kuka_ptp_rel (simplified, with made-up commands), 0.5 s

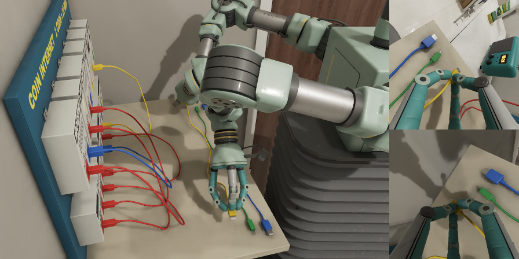R joints 103 31 -128 110 105 -119 11, 516 -331 904, 26 -68 -69, -24 64 -73, 8, tips 0 -4 144, 15 6 145, -14 5 145. L joints 110 5 -132 115 141 -109 47, 370 189 911, -8 71 -70, -8 70 71, 7, tips 0 5 144, 14 -6 145, -14 -5 146. Torso joints 340. Base. Camera 450 704 1504, 1 -81 -58, -100 -2 0

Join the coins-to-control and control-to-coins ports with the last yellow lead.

R: PTP_REL {A1 -1.29, A2 6.91, A3 4.37, A4 9.00, A5 -16.00, A6 0.28, A7 -15.06}
R: GRIP(0.0)
R: SET_thumb({thumb_x 0.0, thumb_y 1.2, thumb_z -1.2})
R: SET_index({index_x -1.1, index_y -0.1, index_z -1.1})
R: SET_middle({middle_x 1.1, middle_y -1.1, middle_z -1.0})
L: PTP_REL {A1 5.65, A2 -6.94, A3 7.32, A4 -3.78, A5 1.64, A6 -8.05, A7 -9.69}
L: GRIP(0.0)
L: SET_thumb({thumb_x 0.0, thumb_y 0.1, thumb_z 1.0})
L: SET_index({index_x -1.0, index_y -1.0, index_z 0.0})
L: SET_middle({middle_x 1.2, middle_y 0.4, middle_z -1.6})
